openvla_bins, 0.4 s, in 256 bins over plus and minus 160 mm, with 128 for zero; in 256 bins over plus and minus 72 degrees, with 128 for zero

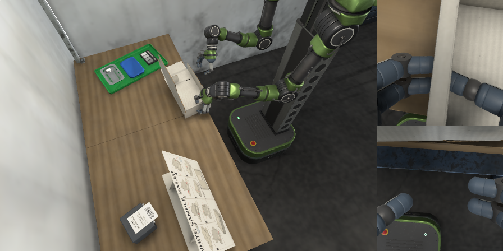R 86 -349 1444, -37 62 69, -48 -77 42, 53, tips 0 -36 133, 12 35 134, -12 35 134. L 54 -87 1321, -38 65 66, -45 -75 48, 4, tips 0 9 125, 12 -11 129, -12 -12 129. Base. Camera 1114, -5 -52 -86

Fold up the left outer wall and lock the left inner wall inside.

128 128 128 128 128 128 107 128 128 128 128 128 128 128 128 128 142 147 116 128 132 135 0 128 128 128 128 128 128 128 128 128 128 128 128
